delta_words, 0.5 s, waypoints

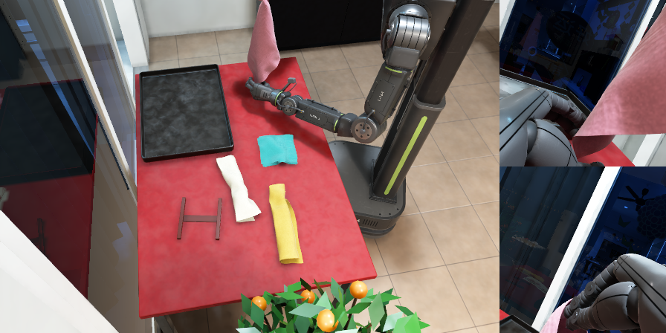R 53 755 1251, -40 76 -51, -78 -58 -24, 0, tips 13 33 106, 20 38 104, 6 43 107, -9 36 47, -18 35 43. L 32 1083 1207, -26 30 92, 95 24 18, 28, tips 13 -19 104, 20 -60 105, 5 -60 105, -9 -34 56, -18 -33 50. Base. Camera 1161, 1 81 59, 100 -1 0

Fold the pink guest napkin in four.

R right 0t501518494i498496498m499492496r500500500l500500500 L left 1 away 2 close 11t500495500i500506500m500506500l499500500 B500500500
